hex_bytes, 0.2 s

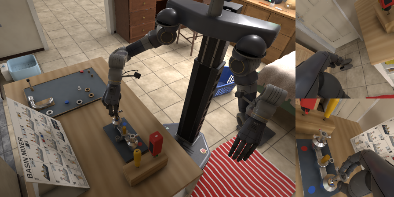R -124 711 641, 0 100 1, -18 1 -98, 17, tips 15 33 124, 24 65 125, 6 64 125, -10 42 56, -22 41 51. L 392 677 442, 0 100 0, 62 0 78, 96, tips 15 12 123, 21 -106 124, 4 -106 125, -13 -107 122, -28 -104 102. Base. Camera 1693, 3 70 72, 100 -4 0

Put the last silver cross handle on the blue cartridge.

7FF805800800800800FAD8008008007F97E98018008008008068137EB800800800800800800800800800000800800800800800800800800800800800800800800800800800800
